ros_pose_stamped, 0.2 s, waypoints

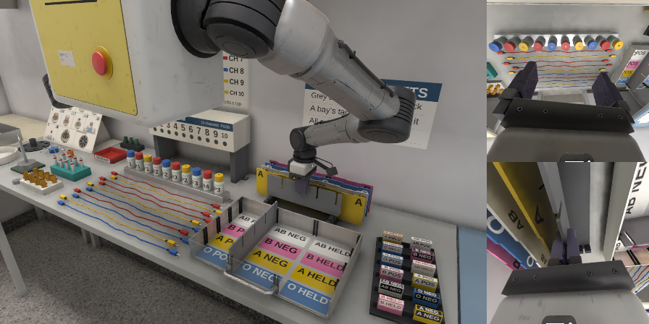R 482 -119 97, 0 0 -100, -100 -5 0, 4. L 393 369 310, 6 -6 -100, -6 -100 5, 94. Base. Camera -354 -528 609, 72 56 -41, 61 -79 -1
right_pose: {position: {x: 0.4816, y: -0.1194, z: 0.0971}, orientation: {x: -0.725, y: 0.688, z: -0.001, w: 0.001}}
right_gripper: {position: 0.0036}
left_pose: {position: {x: 0.3930, y: 0.3691, z: 0.3101}, orientation: {x: 0.999, y: -0.030, z: 0.029, w: 0.028}}
left_gripper: {position: 0.0940}
base: {forward: 0.0000, left: 0.0000, turn_left: 0.000}

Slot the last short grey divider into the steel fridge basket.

right_pose: {position: {x: 0.4760, y: -0.1218, z: 0.1491}, orientation: {x: -0.755, y: 0.656, z: -0.001, w: 0.001}}
right_gripper: {position: 0.0000}
left_pose: {position: {x: 0.3931, y: 0.3688, z: 0.3100}, orientation: {x: 0.999, y: -0.030, z: 0.029, w: 0.028}}
base: {forward: 0.0000, left: 0.0001, turn_left: 0.000}
